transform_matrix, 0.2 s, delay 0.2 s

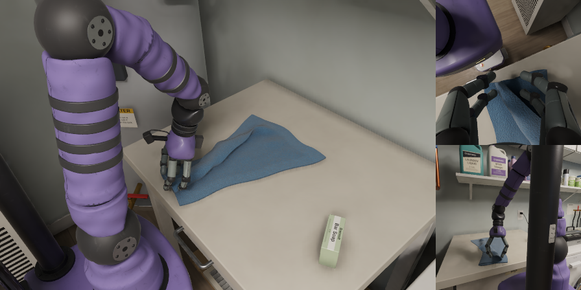R 267 149 950, -32 13 -94, 38 93 0, 41, tips 18 -29 147, 18 28 146, -18 29 146, -18 -29 147. Camera 18 -472 1582, 42 65 -63, 80 -60 -9
matrix: -0.870 0.379 -0.316 0.267 0.356 0.926 0.130 0.149 0.341 0.001 -0.940 0.950; gripper: 0.041; thumb: 0.018 -0.029 0.147; index: 0.018 0.028 0.146; middle: -0.018 0.029 0.146; ring: -0.018 -0.029 0.147

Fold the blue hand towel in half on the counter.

matrix: -0.915 0.318 -0.250 0.312 0.300 0.948 0.105 0.160 0.271 0.021 -0.962 0.997; middle: -0.018 0.029 0.147; ring: -0.018 -0.029 0.146
